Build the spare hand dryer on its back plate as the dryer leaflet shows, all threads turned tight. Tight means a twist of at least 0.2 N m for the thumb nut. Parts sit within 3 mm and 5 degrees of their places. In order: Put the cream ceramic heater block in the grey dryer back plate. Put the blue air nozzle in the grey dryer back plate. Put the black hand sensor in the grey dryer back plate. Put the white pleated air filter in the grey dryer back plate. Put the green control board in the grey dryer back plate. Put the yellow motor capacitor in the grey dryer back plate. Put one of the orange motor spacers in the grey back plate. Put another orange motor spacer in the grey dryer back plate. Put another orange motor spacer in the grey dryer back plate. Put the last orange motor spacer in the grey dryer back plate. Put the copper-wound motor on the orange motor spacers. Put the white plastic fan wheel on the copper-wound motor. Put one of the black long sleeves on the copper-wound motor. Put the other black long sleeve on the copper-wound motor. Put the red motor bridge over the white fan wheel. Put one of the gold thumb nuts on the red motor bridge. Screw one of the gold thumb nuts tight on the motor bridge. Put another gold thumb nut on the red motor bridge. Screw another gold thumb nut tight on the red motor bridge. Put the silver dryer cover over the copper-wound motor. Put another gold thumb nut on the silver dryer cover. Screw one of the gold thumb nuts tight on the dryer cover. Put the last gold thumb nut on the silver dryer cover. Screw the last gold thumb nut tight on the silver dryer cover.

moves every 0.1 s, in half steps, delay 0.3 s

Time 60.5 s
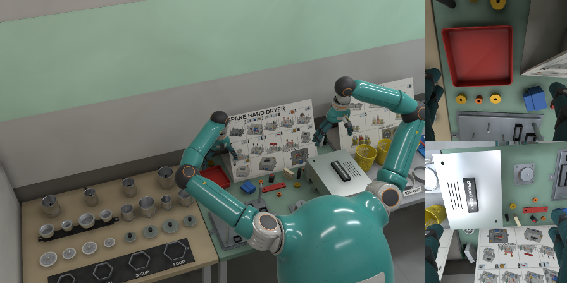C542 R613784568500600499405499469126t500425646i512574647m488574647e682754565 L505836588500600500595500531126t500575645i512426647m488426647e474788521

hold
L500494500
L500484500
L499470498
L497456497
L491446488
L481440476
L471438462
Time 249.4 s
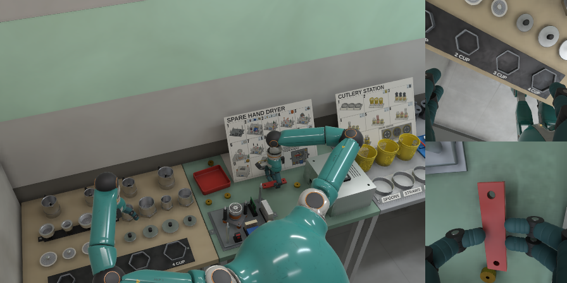C542 R564860577505599484470517594020t500480630i512517630m488517631e631788567 L415812483500600500574500567126t500575645i512426647m488426647e424782414

R460426457
R451438447
R444458438e446464516
R436474432e439464518
R433488429e430470519
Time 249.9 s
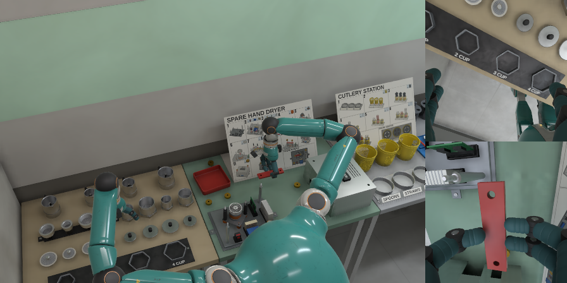C542 R556837569505598483470518594020t500480630i512517631m488517631e628784568 L415812483500600500574500567126t500575645i512426647m488426647e424782415

R433500427498500499500e424472518
R433506427e419472513
R433508429e418474510
R433510429e413478507
R436512430e413478500
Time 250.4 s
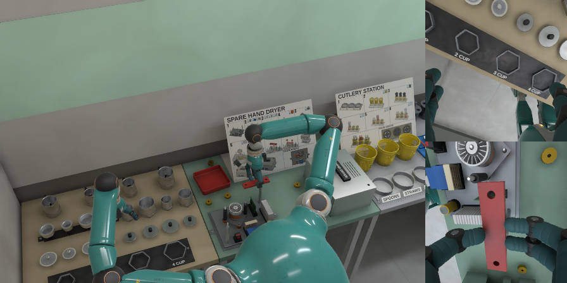C542 R540832552506598483470518594020t500480630i512517631m488517631e610775573 L415812483500600500574500567126t500575645i512426647m488426647e424782415

R448520444498500501500e425486497
R462522460
R482514480
R494504493
R500500500
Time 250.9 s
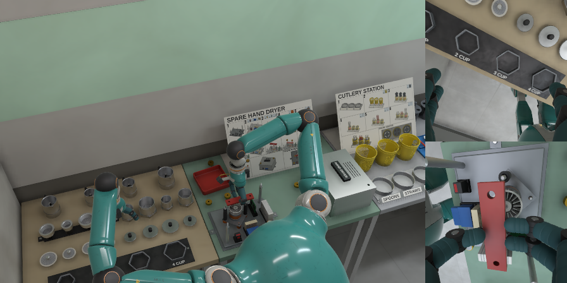C542 R522836533507598483470519594020t500480630i512517631m488517631e586769574 L415812483500600500574500567126t500575645i512426647m488426647e424782415

hold
R500500500498500501500
hold
R499500502
R498504507
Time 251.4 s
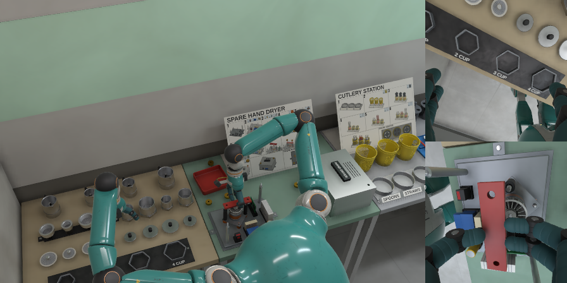C542 R520837531506598482470519594020t500480630i512517631m488517631e583769574 L415812483500600500574500567126t500575645i512426647m488426647e424782415

R498508509
R498508509498500501500
R496508507
R496508507
R498508507498500499500
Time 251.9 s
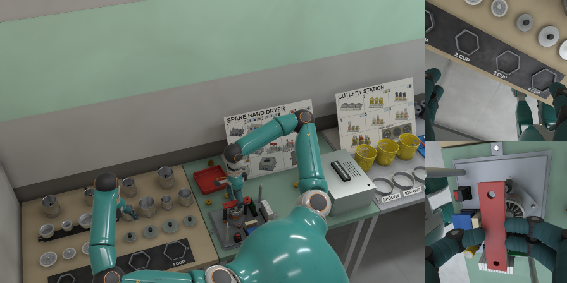C542 R520838532506598481470520593020t500480630i512517631m488517631e583770574 L415812483500600500574500567126t500575645i512426647m488426647e424782414

R498508507
R499508504
R499510502
R499510502
R500510500
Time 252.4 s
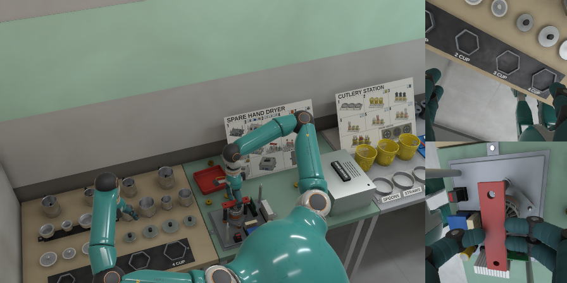C542 R519841534507598479471522593020t500480630i512517631m488517631e583771575 L415812483500600500574500567126t500575645i512426647m488426647e424782414

R500510500
R500512500
R500512500
R500510500
R500510500
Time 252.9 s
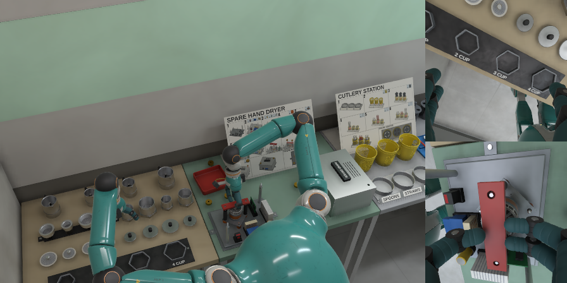C542 R519844534507598479470522593020t500480630i512517631m488517631e582773576 L415812483500600500574500567126t500575645i512426647m488426647e424782414

R500512500
R500512500
R500508500
hold
R500500500
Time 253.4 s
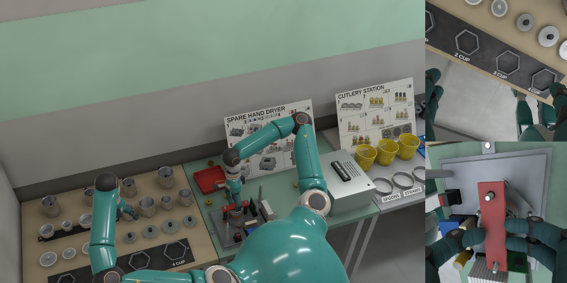C542 R519847534507598479470522593020t500480630i512517631m488517631e581774576 L415812483500600500574500567126t500575645i512426647m488426647e424782414

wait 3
Rt500510494m500494498
hold
Rt500505497i500497498m500497499
Rt500499500i500499500m500499500
Rt500498500i500501500m500501500
Rt500497500i500503500m500503500
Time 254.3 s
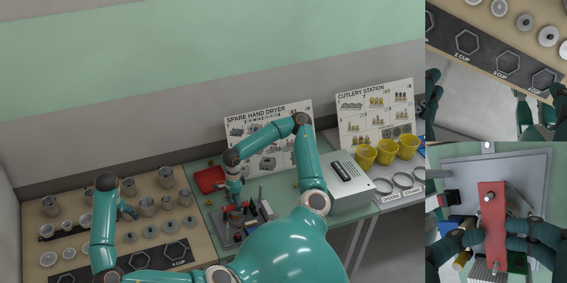C542 R519847534507598480470522593020t500480630i512517631m488517631e581774576 L415812483500600500574500567126t500575645i512426647m488426647e424782414

Rt500496500i500505500m500505500
Rt500492500i500510500m500509500
Rt500492500i500511500m500511500
hold
hold
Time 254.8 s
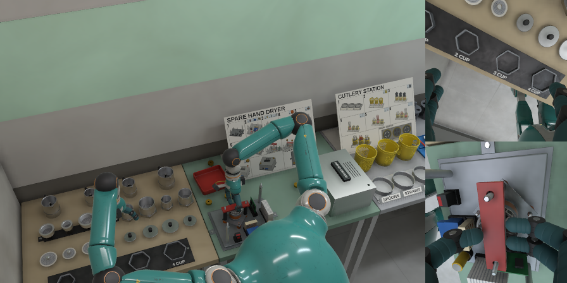C542 R519847534507598480470522593025t500477630i512519631m488519631e581774576 L415812483500600500574500567126t500575645i512426647m488426647e424782414

hold
Rt500500499
hold
R500492500
R500478500
R500468500
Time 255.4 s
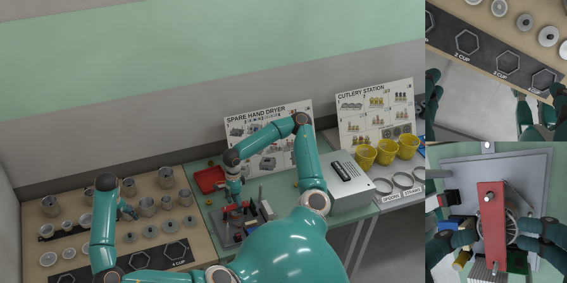C542 R519847534507598480470522593044t500469630i512530631m488530631e581774576 L415812483500600500574500567126t500575645i512426647m488426647e424782414

R500466500
R500474500
R500488500
hold
hold
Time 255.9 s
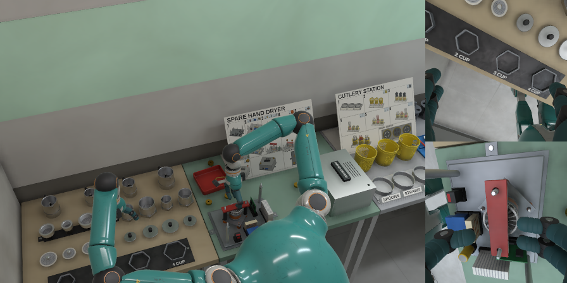C542 R519840534507598480470521593044t500469629i512530631m488530631e583772576 L415812483500600500574500567126t500575645i512426647m488426647e424782414

Rt500498503i500502502m500502502
Rt500490510i500511510m500511510
Rt500478516i500527516m500527516
Rt500465513i500532513m500532513
Rt500467506i500527506m500526506
Ri500514501
Ri500509499m500509499
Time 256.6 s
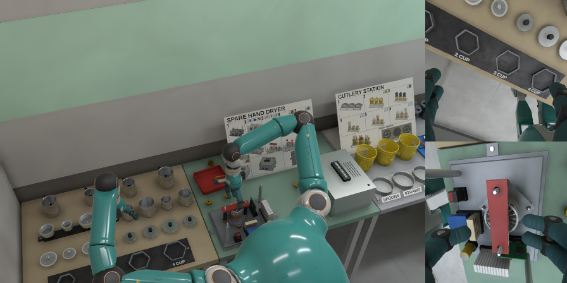C542 R519840534507598480470522593058t500463636i512538638m488538638e583772575 L415812483500600500574500567126t500575645i512426647m488426647e424782414

hold
hold
R490494525t500508500i500491500m500491500
R477490552t500512500i500488500m500488500
R470490566t500511499i500489499m500489499
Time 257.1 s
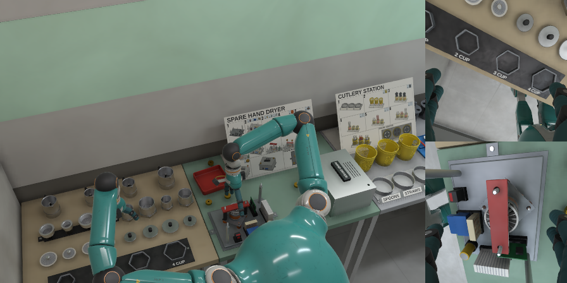C542 R519840534507598480470522593126t500425646i512573647m488572647e583772575 L415812483500600500574500567126t500575645i512426647m488426647e424782414

R467492571500498500500t500508499i500490499m500490499e488504501
R469498568502490499500t500507500i500489500m500489500
R469502562504482501500t500506500i500488500m500488500
R471504555505474503500t500506500i500488500m500488500
R475506552507466502500t500507500i500488500m500488500
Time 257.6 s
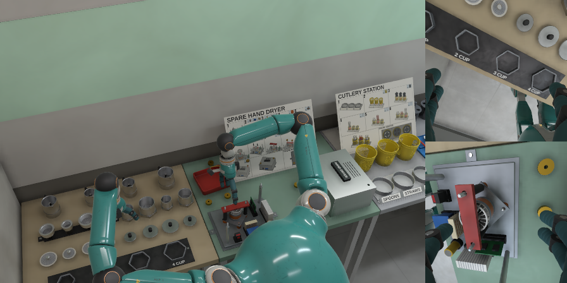C542 R513838548507598479470522593103t500438646i512559647m488559647e581774576 L415812483500600500574500567126t500575645i512426647m488426647e424782414

R477508552507464502500t500508500i500488500m500488500
R476510550507464502500t500509500i500488500m500488500
R476512550507462502500t500509500i500488500m500488500
R476512550507462502500t500509500i500489500m500489500e479506497
R478512549507464504500t500509500i500495500m500495500
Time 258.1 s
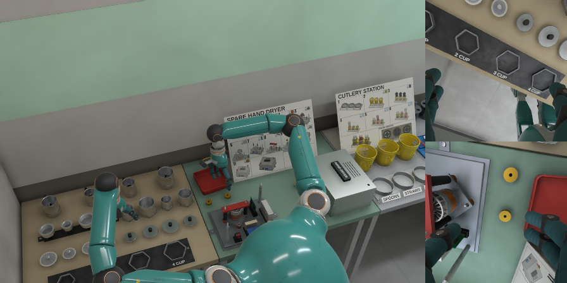C542 R506839564510598486446518583075t500449646i512541647m488541647e574777577 L415812483500600500574500567126t500575645i512426647m488426647e424782414

R476512550507462504500t500511500i500495500m500496500
R479514551505462505500t500512500
R478514549506464507500t500501500i500498500m500498500
R479514551506464507500t500504499i500495499m500494499
R479514551505462505500i500499500m500499500
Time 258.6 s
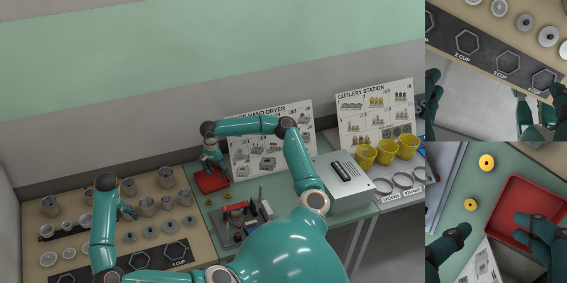C542 R500842578511599496420511559048t500463646i512528647m488528647e567780577 L415812483500600500574500567126t500575645i512426647m488426647e424781414

R483516552503462505500t500508498i500496499m500497499
R487518551504464507500t500502500i500502500m500502500e499512502
R491520552504464507500t500502500i500499500m500499500e497510503
R494520553504466507500t500500501i500502501m500502501
R499526558503478505500
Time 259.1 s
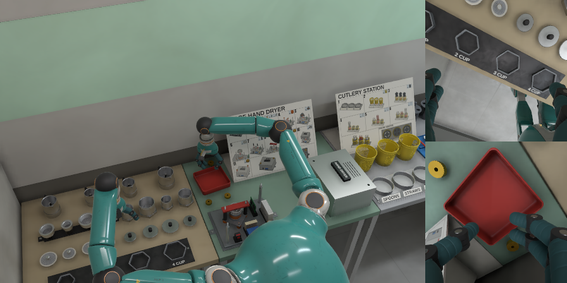C542 R494846593506600503404505528035t500471645i512524646m488524646e563785577 L415812483500600500574500567126t500575645i512426647m488426647e424781414

R506530561i500502500
R510528551500498500500m500501500
R513522540
R512518530
R511518526
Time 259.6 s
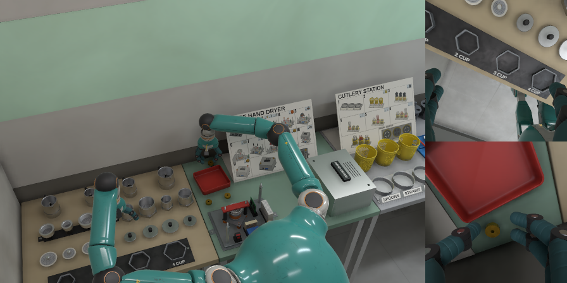C542 R493852607501600506400500504035t500473645i512525647m488525647e562791579 L415812483500600500574500567126t500575645i512426647m488426647e424782414

R507512517
hold
hold
hold
R500516500496500501500t500502500i500499500m500498500
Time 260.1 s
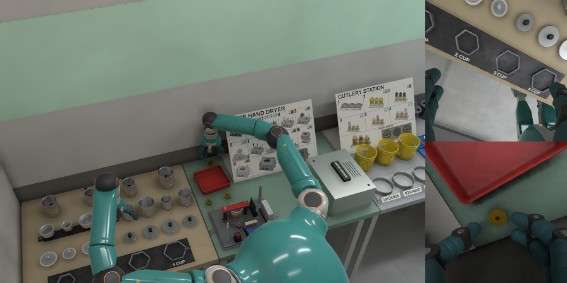C542 R496858617501600506400501504036t500473645i512526646m488526647e562795579 L415812483500600500574500567126t500575645i512426647m488426647e424782414

R500534500494500502500t500506499i500496499m500495499
R500536500494502502500t500502500i500498500m500498500
R498526501t500506498i500495499m500494498
R498514501500500500500t500499500i500500501m500501500
Rt500498501
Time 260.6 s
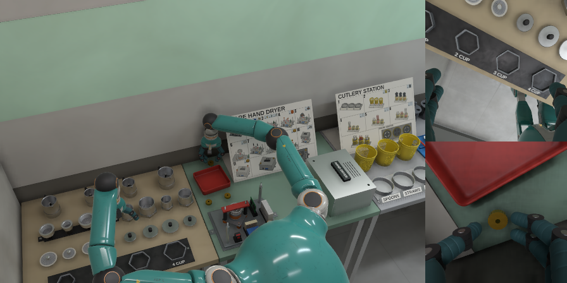C542 R496862617500600504400500504032t500475645i512525646m488524647e562797580 L415812483500600500574500567126t500575645i512426647m488426647e424782414

hold
hold
Rt500505500i500494500m500496500
hold
Rt500505500i500494500
Rt500505500i500494500m500496500
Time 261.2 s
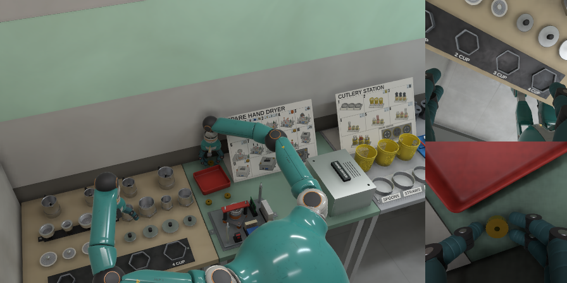C542 R496865617500600503400500504031t500475646i512524647m488523646e561799580 L415812483500600500574500567126t500575645i512426647m488426647e424782414

Rt500501500i500494500m500496501
Ri500499499m500496500
Rt500506498i500495498m500498499
Rt500512496i500493497m500496498
Rt500514495i500491497m500494497
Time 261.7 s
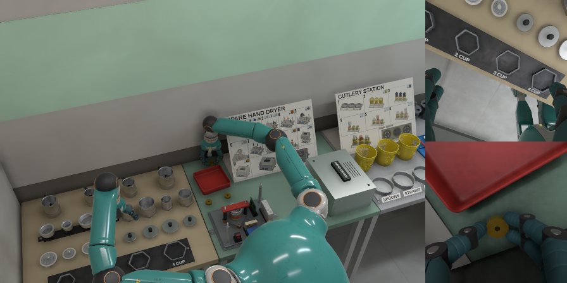C542 R496865617500600503400500504020t500480646i512517648m488518647e561799580 L415812483500600500574500567126t500575645i512426647m488426647e424782414

Rt500510496i500492497m500494498
Rt500509497
hold
hold
R494474487
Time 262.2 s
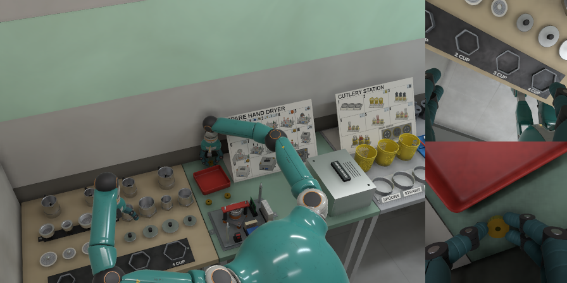C542 R496865617500600503400500504018t500482645i512517647m488518646e561799580 L415812483500600500574500567126t500575645i512426647m488426647e424782414

R490448472500498500500e501464496
R491434451500492500500
R495436435500482500500
R503450435500452500500
R506462438500424500500t500510496i500491497m500493498
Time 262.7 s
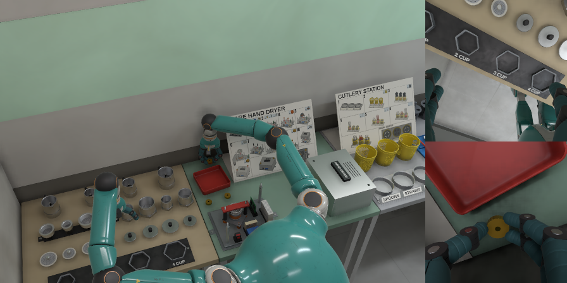C542 R495858613500600503400500503018t500482645i512517647m488518646e562795579 L415812483500600500574500567126t500575645i512426647m488426647e424781414

R511474439500412500500t500511495i500490496m500492497e525482502
R513478439500408500500t500513495i500489496m500491497e523484502
R513480439500408500500e523490502
R513480439500410500500e521490501
R514482438499410498500
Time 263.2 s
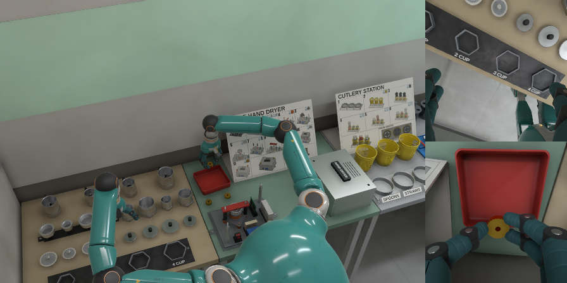C542 R496847595498600503416500446018t500482645i512517647m488518646e569787579 L415812483500600500574500567126t500575645i512426647m488426647e424781414

R514482436499408498500
R513484439500408500500
R513482439500408500500e508496500
R514482436499408498500e501492498
R512482437499410498500e499494498
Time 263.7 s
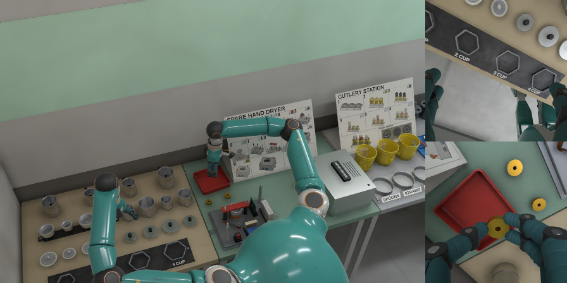C542 R499842577497600501488500401017t500483645i512517647m488518646e575785580 L415812483500600500574500567126t500575645i512426647m488426647e424782414

R513484439498410499500e498496499
R514482436498408499500e493496498
R514484436500408500500e491498498
R512484437500408500500e489494497
R513486439500408500500
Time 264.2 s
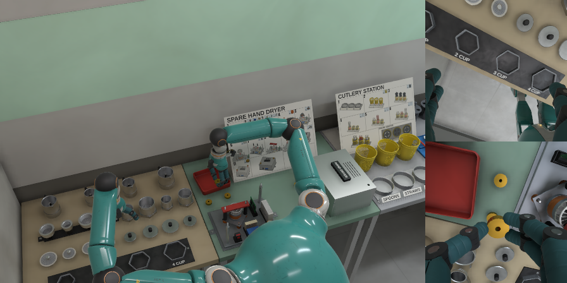C542 R503837560499600498568499427017t500483645i512517647m488518646e576784580 L415812483500600500574500567126t500575645i512426647m488426647e424782414

R514488436499410498500
R514492436499410498500
R513496439500414500500e476502496
R513500447500436500500e480498495
R509502458500462500500e482498494
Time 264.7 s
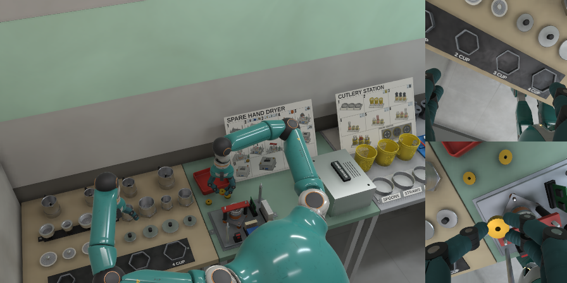C542 R506833542501600497600499505017t500483645i512517647m488518646e571783579 L415812483500600500574500567126t500575645i512426647m488426647e424781414

R504502478498482499500t500508498i500492498m500494498
R502500493
Rt500508497
Ri500492497
hold
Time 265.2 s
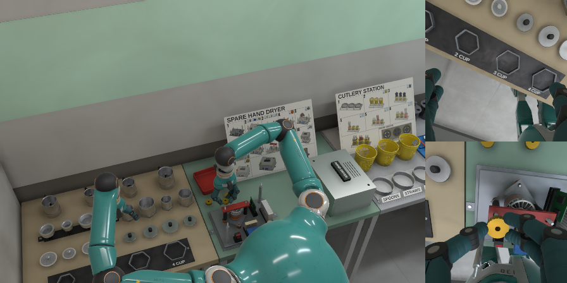C542 R509833531502600497588500547018t500482646i512517647m488518646e566784577 L415812483500600500574500567126t500575645i512426647m488426647e423782415

R498504501502500501500
R498510501
R499512498
R499512498502500499500
R499510498504500501500
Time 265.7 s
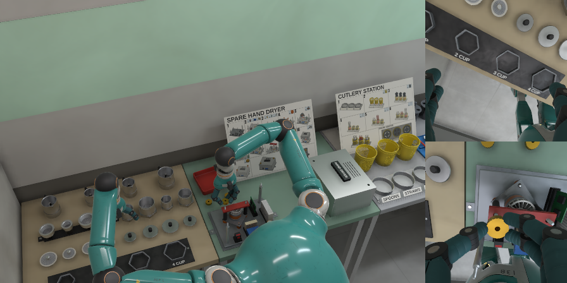C542 R509833531501600498588500547018t500482645i512516647m488518646e566784578 L415812483500600500574500567126t500575645i512426647m488426647e424782415

R499510498
R500510500
R500512500
R500512500
R500510500
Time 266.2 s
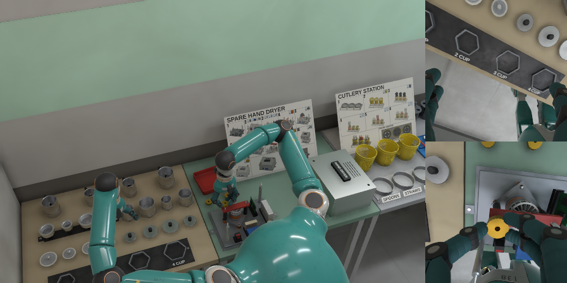C542 R508837531501600500588499547018t500482645i512516647m488518646e565785578 L415812483500600500574500567126t500575645i512426647m488426647e424782415

R498510501
R498510501
R500510500
R500508500
Rt500510496i500492497m500493497
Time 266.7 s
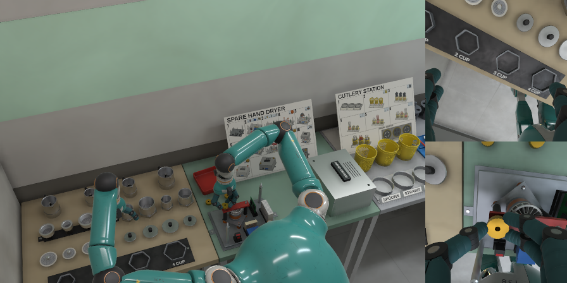C542 R508840531501600500588499547018t500482645i512516647m488518646e565786578 L415812483500600500574500567126t500575645i512426647m488426647e424782415

Rt500511496i500491497m500492497
Rt500512496i500490497m500491497
R501502502500508500500
R501502502500546500500e506488498
R501502502500588500500
R501502502500606500500
R501502502500608500500e507478494
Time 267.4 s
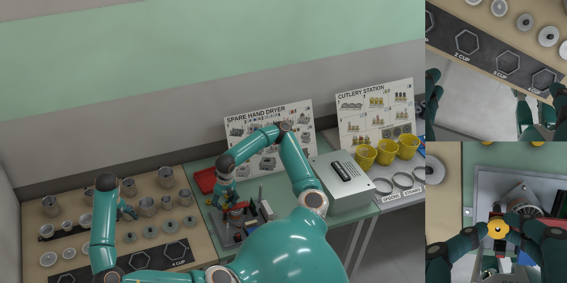C542 R508841530501600500589499546017t500482645i512516647m488518646e565787578 L415812483500600500574500567126t500575645i512426647m488426647e424782415

R501502502502608499500
R502502501502610499500
R502502501501610502500e509478494
R502502499501608502500
R504502499500608500500
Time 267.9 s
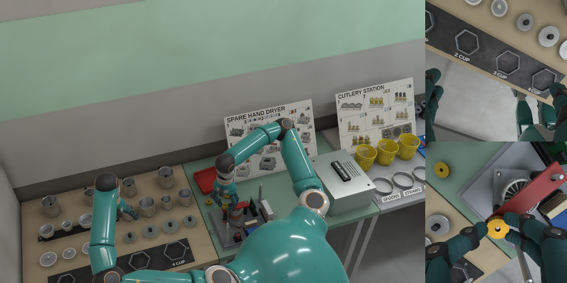C542 R509841531501600500589499455017t500482645i512516647m488518646e566782577 L415812483500600500574500567126t500575645i512426647m488426647e424782415

R502502499500610500500e507480494
R502502499500610500500
R503502497500608500500
R501502498500608500500e504478491
R501502498500608500500
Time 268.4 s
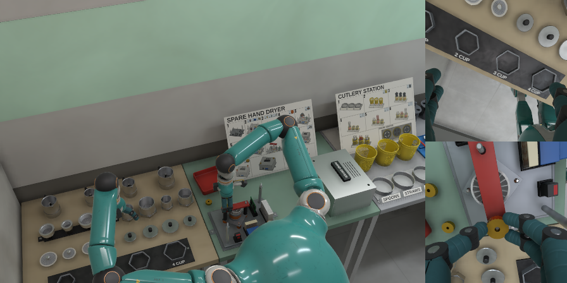C542 R509841531501600500507500400017t500482646i512516647m488517646e568776575 L415812483500600500574500567126t500575645i512426647m488426647e424782414

R501502496502608501500
R501504496502608501500e501476487
R499502496500608500500
R499502496500608500500
R499504496501608502500e500476485
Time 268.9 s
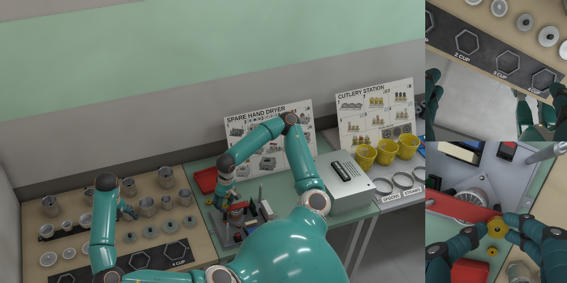C542 R509841531501600500418501443017t500482646i512516647m488517646e569771573 L415812483500600500574500567126t500575645i512426647m488426647e424781414

R499502496501608502500
R497502497500608500500
R497504497500608500500e497476482
R497504497501608502500
R497502497501608502500
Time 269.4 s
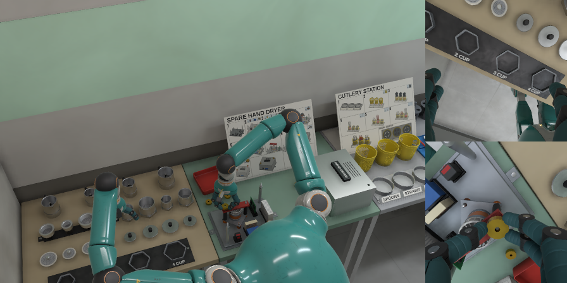C542 R509841530500600500405500532017t500482646i512516647m488517646e570765570 L415812483500600500574500567126t500575645i512426647m488426647e424781414

R498502499500610500500
R498504499500610500500e495488491
R498504499502608501500
R498504501502600501500
R498502499500562500500
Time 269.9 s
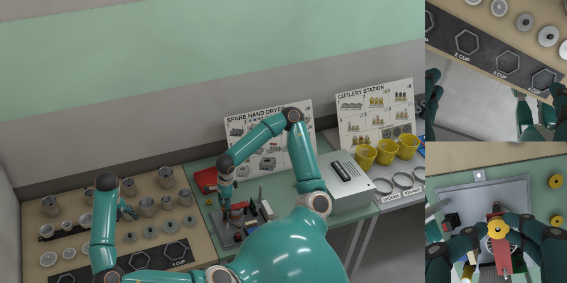C542 R509841530501600500489500599017t500482645i512516647m488518646e570759565 L415812483500600500574500567126t500575645i512426647m488426647e424782415

R498502499500522500500
hold
hold
R500500500500500500500
hold
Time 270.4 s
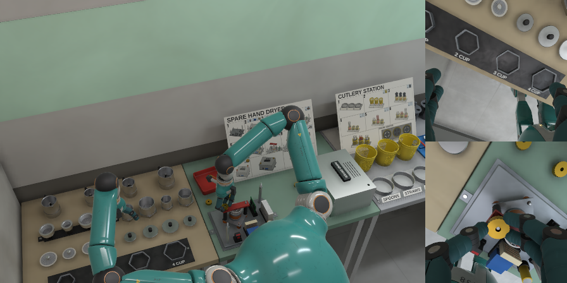C542 R508841530501600501555499584017t500483645i512517647m488518646e569756563 L415812483500600500574500567126t500575645i512426647m488426647e424781414

hold
hold
R500500500
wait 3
Rt500510496m500492498
R500502500500496500500t500505498i500495499m500496499
R499504498498484501500t500499500i500501500m500500499
R499504498498450499500t500498500i500502500m500502500
R500504500499416498500t500497500i500502500m500503500
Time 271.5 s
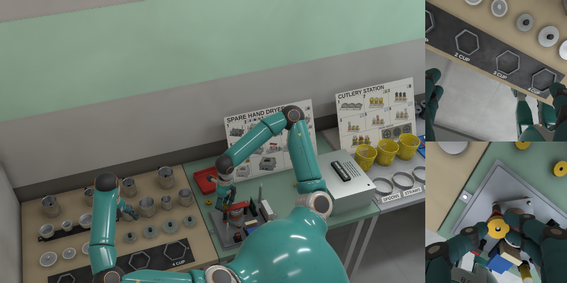C542 R509841530501600501555499584018t500482645i512517647m488518646e570756563 L415812483500600500574500567126t500575645i512426647m488426647e424781414

R500502500499400498500t500496500i500502499m500504500e498520515
R502500499499398498500
R502498499500398500500i500503500m500501500
R500500500498398499500i500502500m500499501e500522515
R501500502499398498500m500499501
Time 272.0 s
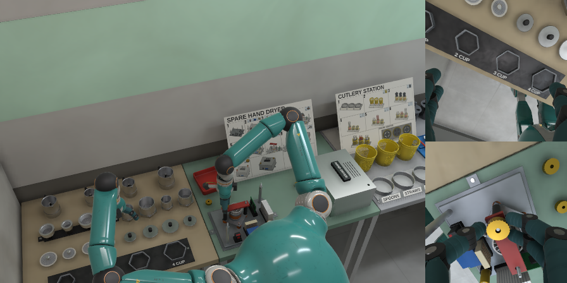C542 R509841530501600501493500600025t500478646i512520647m488522646e569760566 L415812483500600500574500567126t500575645i512426647m488426647e424781414

R501500502499396498500
R502500501499396498500e499520513
R502500501499398498500
R500500500500398500500
R501500502499398498500e499520511
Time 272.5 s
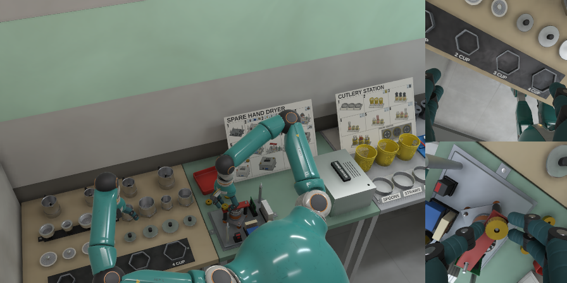C542 R509841530501600501413501550027t500477646i512522647m488522647e569766570 L415812483500600500574500567126t500575645i512426647m488426647e424782415

R499500502499398498500
R499500502499398498500e498516509
R500500500499396498500
R500500500499398498500
R498502501498398499500e498518507
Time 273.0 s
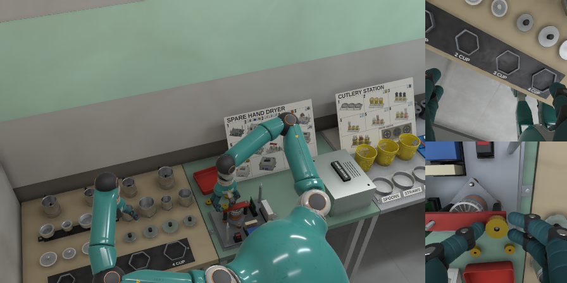C542 R509841531501600501406501466027t500477646i512522647m488522647e568772573 L415812483500600500574500567126t500575645i512426647m488426647e424782414

R498500501500398500500
R498500501500398500500
R498500501499398498500e498516507
R498500501499398498500
R499500498500396500500
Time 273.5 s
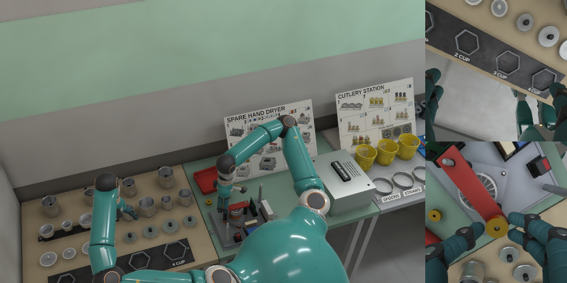C542 R509841531500600501476501403027t500477646i512522647m488522647e568777575 L415812483500600500574500567126t500575645i512426647m488426647e424782414

R499500498500398500500e498518507
R498500499500398500500
R498500499499398498500
R499500498499398498500e495518505
R499500498500398500500
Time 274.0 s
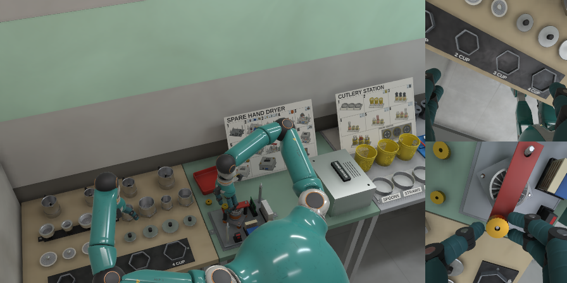C542 R508841531500600500574500433027t500477646i512522647m488522647e567782577 L415812483500600500574500567126t500575645i512426647m488426647e424781414

R502500499500398500500e499514504
R501502498500398500500
R499500498500406500500
R500500500500440500500
R500500500
